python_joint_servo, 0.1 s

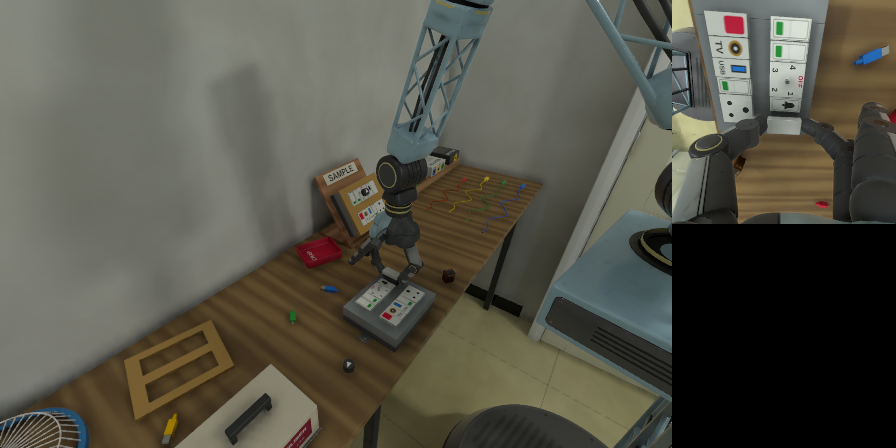R joints -33 36 -13 129 27 17 -15, 514 181 883, 0 0 -100, 98 20 0, 41, tips 0 -33 176, 30 107 171, 0 31 178, -30 100 174. Torso joints 573. Camera 87 687 1431, 67 -52 -53, -62 -79 -2
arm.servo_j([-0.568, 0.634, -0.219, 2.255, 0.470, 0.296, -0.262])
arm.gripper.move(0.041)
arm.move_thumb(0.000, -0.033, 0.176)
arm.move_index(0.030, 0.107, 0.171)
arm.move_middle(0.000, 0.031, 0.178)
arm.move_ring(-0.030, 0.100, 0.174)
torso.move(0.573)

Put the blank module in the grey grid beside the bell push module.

arm.servo_j([-0.558, 0.646, -0.207, 2.254, 0.476, 0.282, -0.267])
arm.gripper.move(0.026)
arm.move_thumb(0.000, -0.030, 0.175)
arm.move_index(0.030, 0.113, 0.167)
arm.move_middle(0.000, 0.025, 0.176)
arm.move_ring(-0.030, 0.104, 0.172)
